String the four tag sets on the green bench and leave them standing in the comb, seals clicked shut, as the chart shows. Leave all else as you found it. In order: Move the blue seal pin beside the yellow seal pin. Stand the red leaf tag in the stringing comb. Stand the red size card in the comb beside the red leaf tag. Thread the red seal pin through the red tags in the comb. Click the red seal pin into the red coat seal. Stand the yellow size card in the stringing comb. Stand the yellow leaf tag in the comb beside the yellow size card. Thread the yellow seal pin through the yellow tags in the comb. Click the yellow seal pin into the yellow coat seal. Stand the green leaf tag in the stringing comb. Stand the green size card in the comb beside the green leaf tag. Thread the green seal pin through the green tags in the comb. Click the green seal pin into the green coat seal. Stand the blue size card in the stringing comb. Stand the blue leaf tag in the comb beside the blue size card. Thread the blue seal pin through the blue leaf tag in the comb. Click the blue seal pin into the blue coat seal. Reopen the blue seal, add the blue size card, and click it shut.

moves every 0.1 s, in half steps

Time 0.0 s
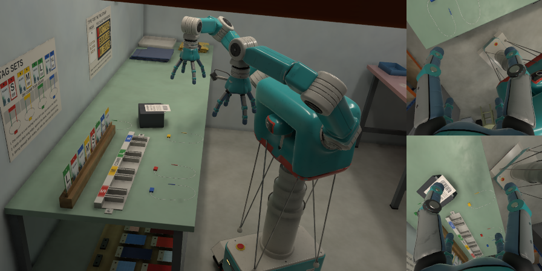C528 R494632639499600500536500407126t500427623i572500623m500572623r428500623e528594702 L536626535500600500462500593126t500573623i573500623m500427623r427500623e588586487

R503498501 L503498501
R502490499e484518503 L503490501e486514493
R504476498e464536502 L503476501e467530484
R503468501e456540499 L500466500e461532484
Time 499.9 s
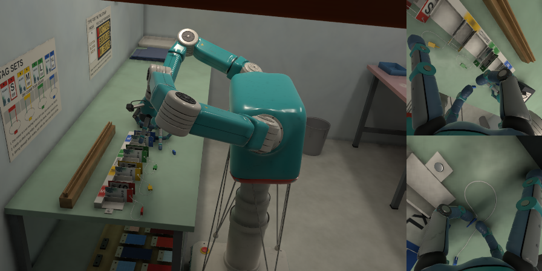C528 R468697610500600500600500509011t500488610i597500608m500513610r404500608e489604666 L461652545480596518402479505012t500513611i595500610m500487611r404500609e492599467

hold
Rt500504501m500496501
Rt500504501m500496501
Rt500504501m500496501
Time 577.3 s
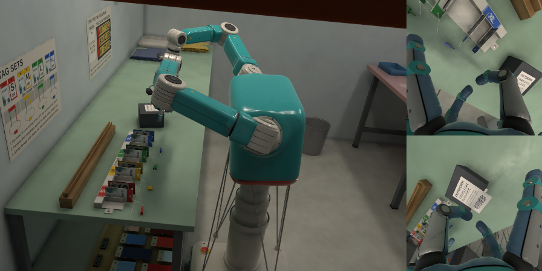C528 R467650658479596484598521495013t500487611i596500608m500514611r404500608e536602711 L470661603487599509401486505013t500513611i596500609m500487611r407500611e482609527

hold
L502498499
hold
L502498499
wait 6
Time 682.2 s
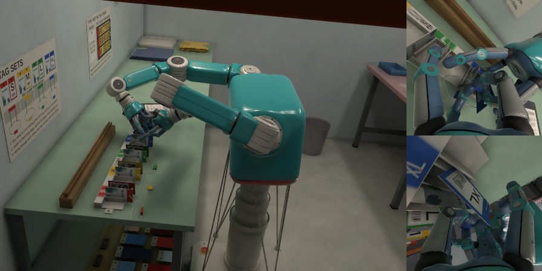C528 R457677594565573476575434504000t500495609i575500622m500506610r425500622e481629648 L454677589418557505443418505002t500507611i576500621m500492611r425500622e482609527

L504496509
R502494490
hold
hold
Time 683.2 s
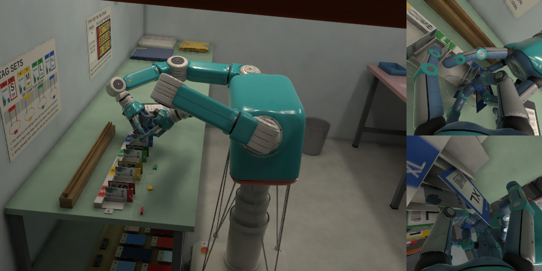C528 R457677594565573476575434504000t500495609i575500622m500506610r425500622e481629648 L454677589418557505443418505002t500507611i576500621m500492611r425500622e482609527

R503496501t500507495m500488491 L502498499
Rt500503498m500495497
Rt500499500m500501500
Rt500498500m500502500
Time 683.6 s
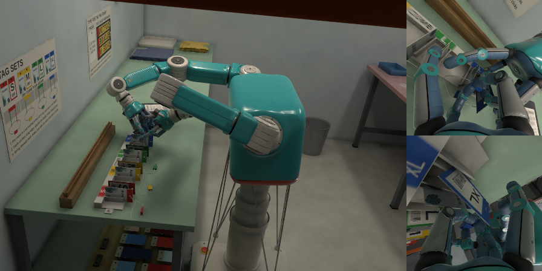C528 R457677594565573476575434504000t500494610i575500622m500507610r425500622e481629649 L455677589418557506443418506002t500507611i576500621m500492611r425500622e482609526

Rt500497499m500503499
Rt500497499m500503499
Rt500497499
hold
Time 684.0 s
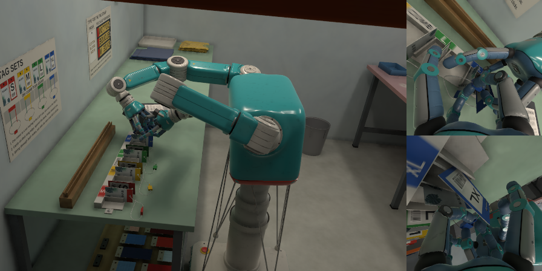C528 R457677594565573476575434504006t500490609i575500622m500510609r425500622e481629648 L454677589418557506443418506002t500507611i576500621m500492611r425500622e482609526

Rt500498501i509500495m500502501r491500495
R502498504i512500494r486500492
R502498506i515500491m500502501
Rt500499501i512500492r490500494 Lt500488489m500518484
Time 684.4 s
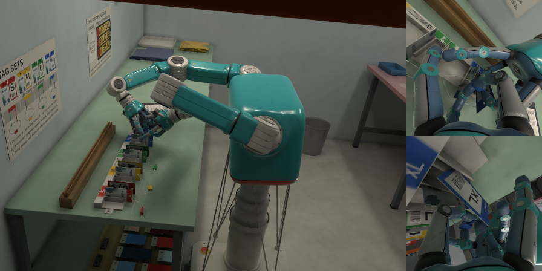C528 R457677595565573476575434504009t500488610i586500616m500512610r414500616e481629649 L454677589418557506443418506002t500507611i576500621m500492611r425500622e482609526

Ri509500493m500501501r493500495
Rt500499501i506500495r493500495
Ri504500497r494500496
hold
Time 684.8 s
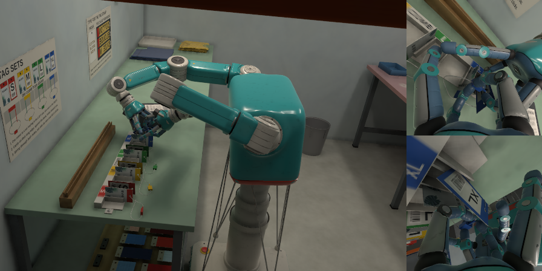C528 R457677595565573476575434504011t500488611i596500609m500513611r404500609e481629649 L454677589418557506443418506002t500507611i576500621m500492611r425500622e482609526

hold
Rr499500499
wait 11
R493486503
R483476505
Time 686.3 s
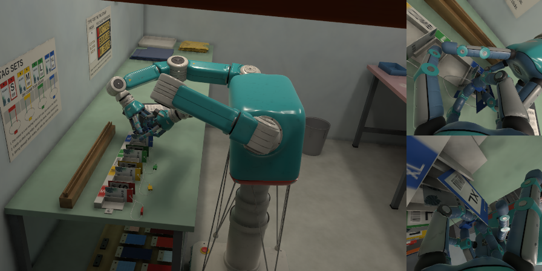C528 R456676595565573476575434504012t500487611i596500609m500513611r405500610e481629648 L454677589418557506443418506002t500507611i576500621m500492611r425500622e482609526

R480472504
R478470505t500499500m500501500
R474466511
R473464518501500502500 L502496499
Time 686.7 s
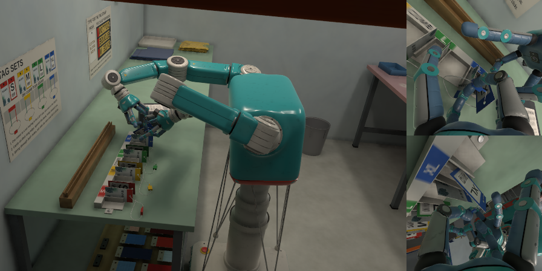C528 R451670597565572476575434504013t500487611i596500609m500513611r405500610e481627642 L454677589418557506443418506002t500507611i576500621m500492611r425500622e482609526

R489468531502500510500 L506494498
R509476542503500516500 L507492497
R517480549502502521500e513450597 L507492497
R518480549501502523500 L508492494
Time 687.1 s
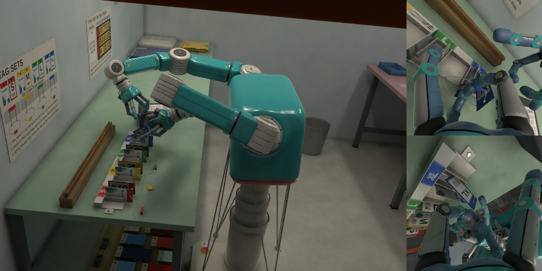C528 R450665605556580477582443503013t500487611i596500609m500513611r405500610e483620654 L455676588418557506443418506002t500507611i576500621m500492611r425500622e482608526

R525476565502502532500 L514490487
R531470584504502540500 L520486485499500498500
R537468593505502543500 L524484485500496489500
R538468590505502543500 L526486485501492478500e501484482
